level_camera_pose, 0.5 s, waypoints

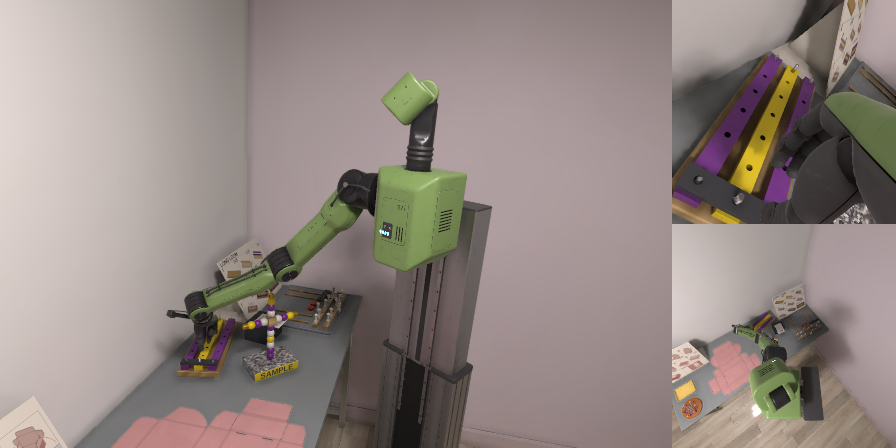R -400 777 1221, -2 100 0, 0 0 100, 31, tips 15 24 125, 24 70 125, 6 70 125, -10 40 65. Base. Camera 895, 2 26 96, 100 -6 0
R400694555498600500500500600031t500500500i500500500m500500500r500500500 B500500500

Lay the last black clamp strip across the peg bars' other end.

R400694555498600500499500600032t499500500m500501500 B500500508
